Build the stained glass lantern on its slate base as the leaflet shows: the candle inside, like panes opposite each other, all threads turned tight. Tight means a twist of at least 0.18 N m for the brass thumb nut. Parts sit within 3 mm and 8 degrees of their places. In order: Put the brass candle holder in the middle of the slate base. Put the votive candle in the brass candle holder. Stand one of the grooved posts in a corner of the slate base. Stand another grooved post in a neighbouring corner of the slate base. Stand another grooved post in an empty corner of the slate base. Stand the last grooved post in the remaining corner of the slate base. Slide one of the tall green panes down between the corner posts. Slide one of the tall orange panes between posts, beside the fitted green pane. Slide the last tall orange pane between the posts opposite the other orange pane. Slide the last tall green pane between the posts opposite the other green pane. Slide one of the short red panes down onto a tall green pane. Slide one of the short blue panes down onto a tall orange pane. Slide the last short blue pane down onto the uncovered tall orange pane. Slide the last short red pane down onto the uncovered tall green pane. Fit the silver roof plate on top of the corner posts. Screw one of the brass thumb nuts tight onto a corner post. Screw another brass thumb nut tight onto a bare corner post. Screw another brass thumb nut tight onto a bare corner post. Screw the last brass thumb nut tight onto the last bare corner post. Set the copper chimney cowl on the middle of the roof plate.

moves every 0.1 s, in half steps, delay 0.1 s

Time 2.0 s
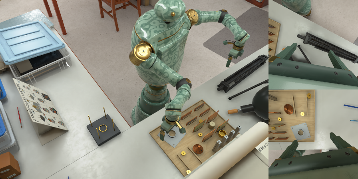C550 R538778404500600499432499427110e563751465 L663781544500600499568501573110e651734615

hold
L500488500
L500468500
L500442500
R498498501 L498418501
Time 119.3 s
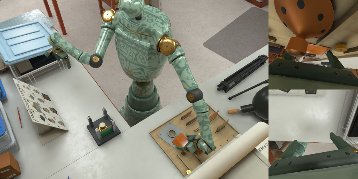C550 R364778543499600500423499564110e427751521 L566833417451574546431499428097e581745446

L508434509514484488500
L512444511519478485500
L514460510522474486500
L514472510523474484500
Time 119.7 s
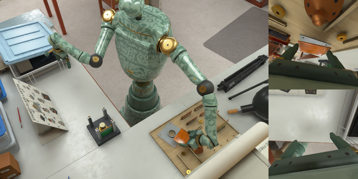C550 R364778543499600500423499564110e427751521 L568821419451574547442513420097e590733447

L512478511522474483500
L513482513521474481500
L513484513519474482500
L512488511521474481500
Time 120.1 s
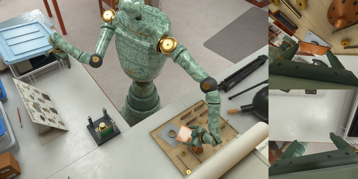C550 R364778543499600500423499564110e427751521 L571817421452572549461533414097e593730449

L512490511522474483500
L512492511521476481500
L513492513521476481500
L515492512521474481500
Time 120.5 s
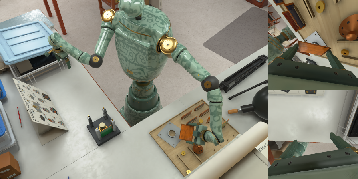C550 R364778543499600500423499564110e427751521 L574815423452571552484551415097e594729450

L515492512521474481500
L512494511521476481500
L512496511521476481500
L512496511521476481500
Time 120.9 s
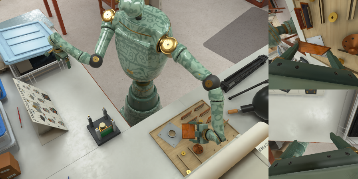C550 R364777543499600500423499564110e427751521 L577814425452570554508564424097e595729450

L513496513520476479500
L513498513520476479500
L512498511520476479500
L514498510520476479500e496494498
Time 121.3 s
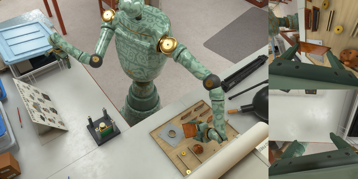C550 R364777543499600500423499564110e427751521 L580814428453568556531572438097e595728451

L514498510520476479500
L512498511520476479500
L513498513520476479500
L514498510520476479500
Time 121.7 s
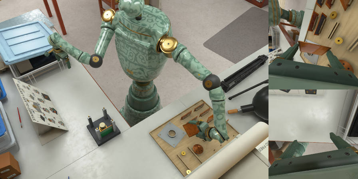C550 R364778543499600500423499564110e427751521 L582814430453567557553573457097e595728450

L514498510522476478500
L512498511522476478500
L513498513519476478500
L513498513519476478500
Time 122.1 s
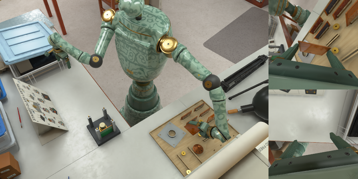C550 R364778543499600500423499564110e427751521 L585813432453566559570568480097e595728451

L512498511520476479500
L512498511520478479500
L512498511521478477500
L513498513521478477500
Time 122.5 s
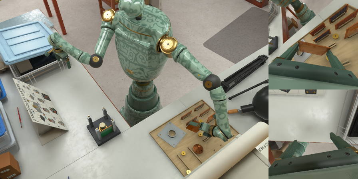C550 R364778543499600500423499564110e427751521 L588813434454564561582557503097e596729451

L513498513519478478500
L512498511519478478500
L514498510521476477500
L514500510521476477500
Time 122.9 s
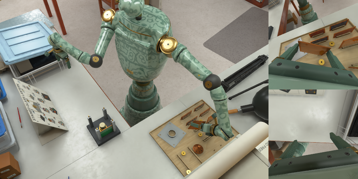C550 R364777543499600500423499564110e427751521 L591813437454563563588540525097e596729451

L512500511521478477500
L513500513521480477500
L512500511519478478500
L512504511519480478500
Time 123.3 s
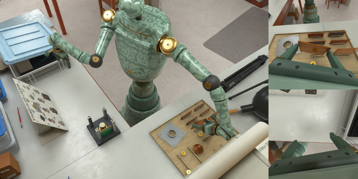C550 R364778543499600500423499564110e427751521 L594813439455561565588518544097e595730451

L512510511517482479500
L509518506512486485500
L504522502504492492500
L501518502502498496500
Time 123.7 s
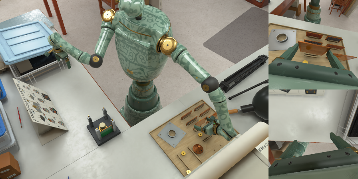C550 R364778543499600500423499564110e427751521 L596816440454560566583502556097e593735450

L501510502
L499506503
L501502502
hold
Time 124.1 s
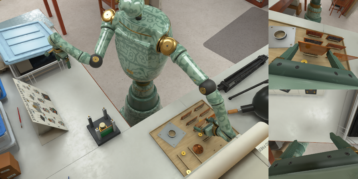C550 R364778543499600500423499564110e427751521 L596819441455560566583500556097e592737450

hold
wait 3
L500502500
L500506500
L500510500
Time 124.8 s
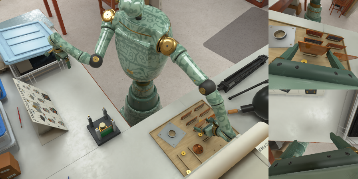C550 R364778543499600500423499564110e427751521 L596819441455560566583501556097e591739450

L500512500
L499510503
L499510503
L500510500
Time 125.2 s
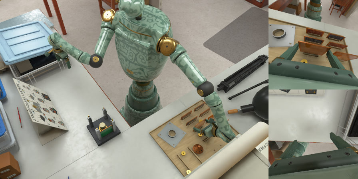C550 R364777543499600500423499564110e427751521 L596822441455560566583500556097e589742451

L500510500
L500508500
L501508502
L499510503
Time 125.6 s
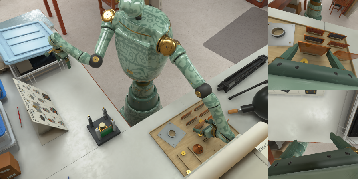C550 R364778543499600500423499564110e427751521 L596824441455560566583501556097e588746451

L500508500
L500504500
L501498502
L500498500
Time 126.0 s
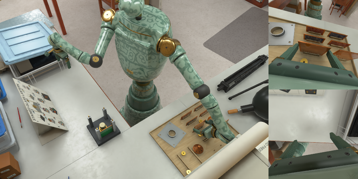C550 R364778543499600500423499564110e427751521 L596825441455560566583501556097e587749452

hold
hold
hold
hold
L500500500500500500510
